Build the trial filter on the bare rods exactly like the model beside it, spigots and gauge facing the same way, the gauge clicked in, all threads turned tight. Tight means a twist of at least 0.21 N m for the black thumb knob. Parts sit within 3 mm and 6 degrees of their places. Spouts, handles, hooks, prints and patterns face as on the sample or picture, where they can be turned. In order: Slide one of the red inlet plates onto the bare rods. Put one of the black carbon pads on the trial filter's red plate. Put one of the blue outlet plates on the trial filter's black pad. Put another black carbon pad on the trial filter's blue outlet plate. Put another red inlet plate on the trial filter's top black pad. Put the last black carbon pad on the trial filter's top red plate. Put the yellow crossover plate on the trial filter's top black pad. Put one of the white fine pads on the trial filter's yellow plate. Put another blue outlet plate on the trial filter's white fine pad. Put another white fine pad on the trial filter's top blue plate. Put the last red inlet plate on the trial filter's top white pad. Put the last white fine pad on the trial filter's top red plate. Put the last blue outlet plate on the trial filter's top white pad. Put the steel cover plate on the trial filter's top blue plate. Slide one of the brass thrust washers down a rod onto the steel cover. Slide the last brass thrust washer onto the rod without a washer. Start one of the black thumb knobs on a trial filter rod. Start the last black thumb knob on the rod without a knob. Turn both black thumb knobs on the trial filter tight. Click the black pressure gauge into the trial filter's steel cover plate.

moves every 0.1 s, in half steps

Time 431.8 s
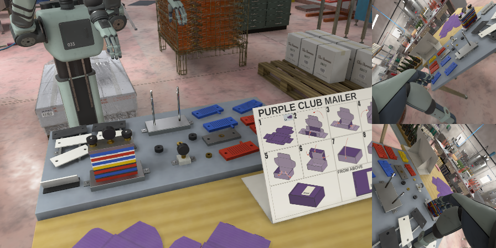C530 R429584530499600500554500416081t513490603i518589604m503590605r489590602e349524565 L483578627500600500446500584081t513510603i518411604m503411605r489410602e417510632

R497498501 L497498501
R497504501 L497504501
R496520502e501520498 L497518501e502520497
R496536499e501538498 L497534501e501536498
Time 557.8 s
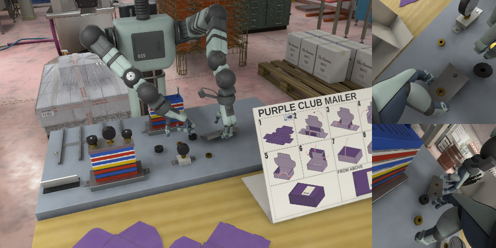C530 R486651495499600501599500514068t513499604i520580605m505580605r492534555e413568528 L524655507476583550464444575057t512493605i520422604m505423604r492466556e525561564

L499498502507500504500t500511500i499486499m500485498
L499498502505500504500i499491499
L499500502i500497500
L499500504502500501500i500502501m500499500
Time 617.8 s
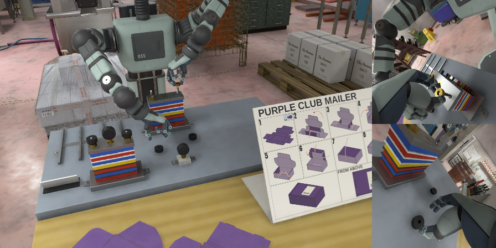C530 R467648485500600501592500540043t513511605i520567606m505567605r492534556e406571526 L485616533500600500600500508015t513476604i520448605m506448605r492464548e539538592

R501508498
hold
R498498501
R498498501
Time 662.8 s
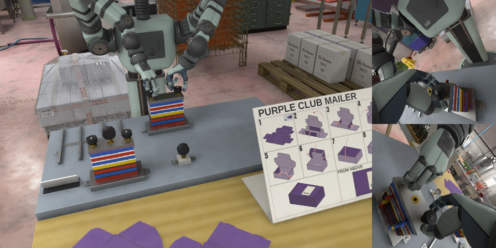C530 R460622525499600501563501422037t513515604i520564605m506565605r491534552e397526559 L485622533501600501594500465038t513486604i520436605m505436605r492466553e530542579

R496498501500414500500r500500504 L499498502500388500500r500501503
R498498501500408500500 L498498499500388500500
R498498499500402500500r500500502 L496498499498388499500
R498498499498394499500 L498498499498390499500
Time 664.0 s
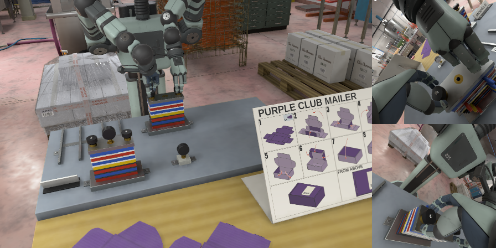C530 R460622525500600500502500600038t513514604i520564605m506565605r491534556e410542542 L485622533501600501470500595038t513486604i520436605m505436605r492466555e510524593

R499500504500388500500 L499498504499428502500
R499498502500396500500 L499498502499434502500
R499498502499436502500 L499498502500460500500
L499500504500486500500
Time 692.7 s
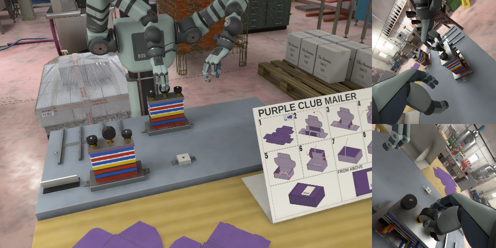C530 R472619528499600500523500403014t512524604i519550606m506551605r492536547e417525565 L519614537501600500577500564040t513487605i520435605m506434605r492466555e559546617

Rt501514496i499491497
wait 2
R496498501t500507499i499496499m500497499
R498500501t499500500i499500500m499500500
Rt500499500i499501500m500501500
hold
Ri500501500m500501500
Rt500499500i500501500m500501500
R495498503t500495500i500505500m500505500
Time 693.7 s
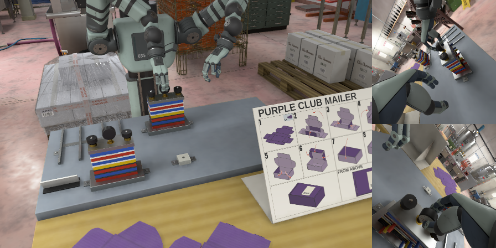C530 R472619528499600500523500403018t512522605i519552606m506553605r492536547e417525565 L519614537501600500577500564040t513487605i520435605m506434605r492466555e559546617

R495494503t500491499i500510499m500508500r500499504
R498476501t501491499i500512499m500510500r500497505
R496458501t501495500r500498506
R481446501498492499500i501504500r500499505e450484506
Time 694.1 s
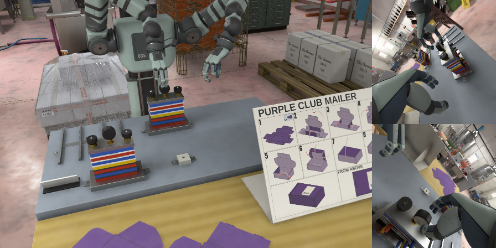C530 R472613528499600500524500403038t513513604i519564605m506563605r492534552e414523567 L520614537501600500577500564040t513487605i520435605m506434605r492466555e559546617

R463446498500484500500m500502500r500500504e425486499
R442464493501476498500t500501500e402500478
R428488489500468500500e388516463
R424500488500466500500
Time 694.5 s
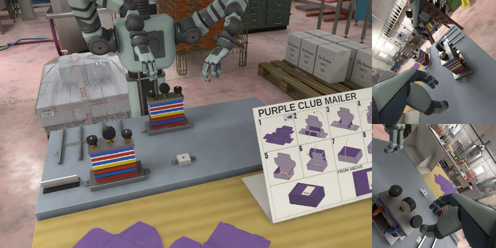C530 R459607526499600499543500410038t513514604i520564605m506565605r492534555e393523563 L519614537501600500577499564040t513487605i520435605m506434605r492466555e559546617

R430500490500468500500
R441498495500474500500e406534481
R453498497500478500500e419542476
R466500496499484502500e444534486
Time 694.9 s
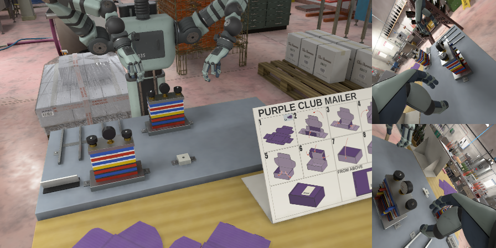C530 R447607524500600500559500420038t513514604i520564605m506565605r492534555e372531559 L519614537501600499577500564040t513487605i520435605m506434605r492466555e559546617

R476500497499490502500
hold
R497498503
hold
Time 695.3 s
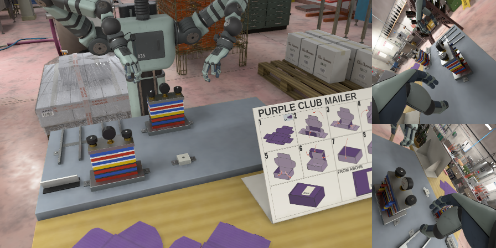C530 R445607524499600499562500421038t513514604i520564605m506565605r492534555e367533559 L519614537501600500577499564040t513487605i520435605m506434605r492466555e559546617

hold
hold
hold
R499500502
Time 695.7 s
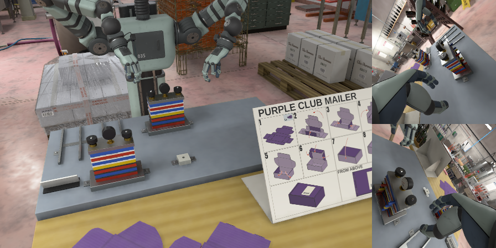C530 R445607524499600499562500421038t513514604i520564605m506565605r492534555e367533559 L519614537501600500577499564040t513487605i520435605m506434605r492466555e559546617

hold
hold
hold
hold
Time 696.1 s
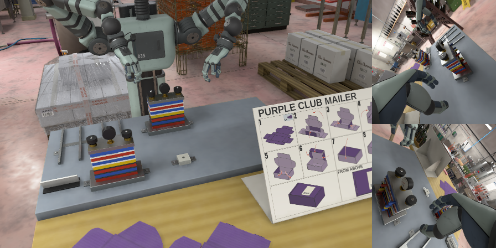C530 R445607524499600499562500421038t513514604i520564605m506565605r492534555e367533559 L519614537501600500577499564040t513487605i520435605m506434605r492466555e559546617

done
